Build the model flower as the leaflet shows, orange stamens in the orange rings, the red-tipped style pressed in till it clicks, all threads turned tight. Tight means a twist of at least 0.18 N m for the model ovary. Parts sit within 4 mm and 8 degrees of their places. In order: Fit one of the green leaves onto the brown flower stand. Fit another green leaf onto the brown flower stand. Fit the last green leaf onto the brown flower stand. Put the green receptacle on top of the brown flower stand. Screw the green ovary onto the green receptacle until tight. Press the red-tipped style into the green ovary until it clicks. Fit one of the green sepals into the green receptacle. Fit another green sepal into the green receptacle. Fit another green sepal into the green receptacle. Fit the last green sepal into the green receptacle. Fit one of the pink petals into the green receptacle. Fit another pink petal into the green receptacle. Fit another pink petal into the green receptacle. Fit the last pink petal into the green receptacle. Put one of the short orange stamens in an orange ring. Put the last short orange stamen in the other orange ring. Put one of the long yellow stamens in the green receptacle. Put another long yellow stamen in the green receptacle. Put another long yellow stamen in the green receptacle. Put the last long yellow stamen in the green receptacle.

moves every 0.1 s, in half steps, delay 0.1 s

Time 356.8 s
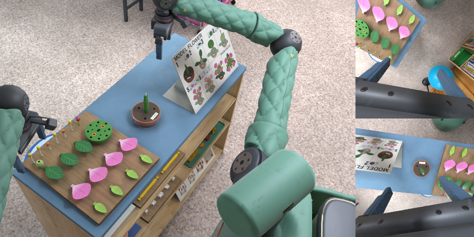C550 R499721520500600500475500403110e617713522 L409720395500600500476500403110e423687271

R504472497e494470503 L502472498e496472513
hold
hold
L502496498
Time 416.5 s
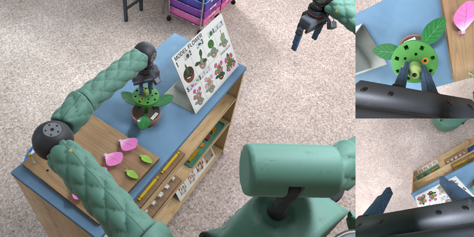C550 R635717530500600500420500440110e728706457 L482780515500600500404500472026e423715402

L499498496500608500500
L499498496500606500500e508518511
L499498496500606500500
L499498496500608500500e511516514
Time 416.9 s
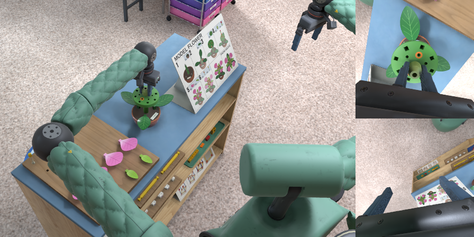C550 R635717530500600500420500440110e728706457 L482780515500600500413500549026e422718402

L499498496500606500500
L499498496500608500500e511514514
L499498496500608500500
L499498496500608500500e511516514
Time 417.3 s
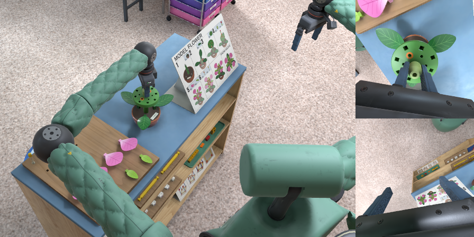C550 R635717530500600500420500440110e728706457 L482780515500600500475500597026e422720402

L499498496500608500500
L500498498500606500500e510510510
L500498498500604500500
L500498498500606500500
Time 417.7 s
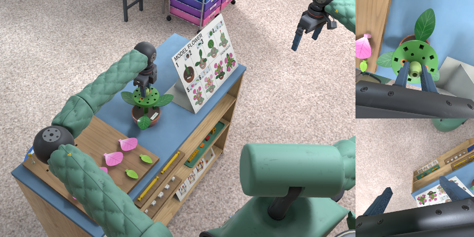C550 R635717529500600500420500440110e728706457 L482780515500600500553500585026e422721402

L499498496500606500500e510510512
L499498496500606500500
L500498498500602500510
L500498498500570500500e510512512
